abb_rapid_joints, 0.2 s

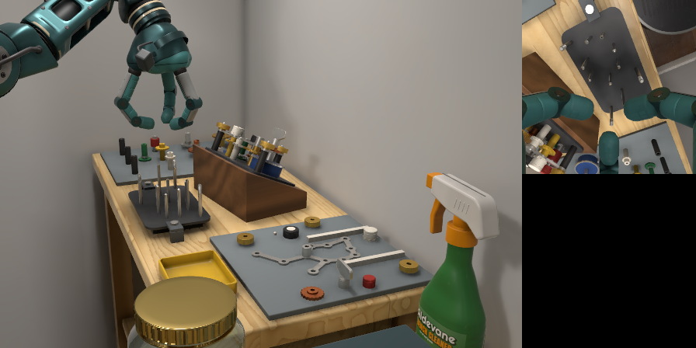R joints -37 6 115 -43 -110 -114, 382 136 150, 1 1 -100, -66 75 0, 30, tips 0 -24 137, 20 12 136, -20 12 136. Torso joints 775. Base. Camera 290 -766 379, 25 91 -32, 96 -27 1
MoveAbsJ [-36.6,6.3,115.1,-43.1,-110.0,-114.1], vmax, fine, tool0;
g_MoveTo 30.1;
Set_thumb [0.0,-23.7,136.8];
Set_index [20.1,11.6,136.0];
Set_middle [-20.1,11.6,136.0];
Set_torso [775.0];
Set_base [0.0,0.0,0.0];

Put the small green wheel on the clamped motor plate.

MoveAbsJ [-38.4,6.7,115.3,-42.5,-109.9,-116.4], vmax, fine, tool0;
g_MoveTo 30.0;
Set_thumb [0.0,-23.5,136.8];
Set_index [20.0,11.6,135.6];
Set_middle [-20.1,11.6,135.6];
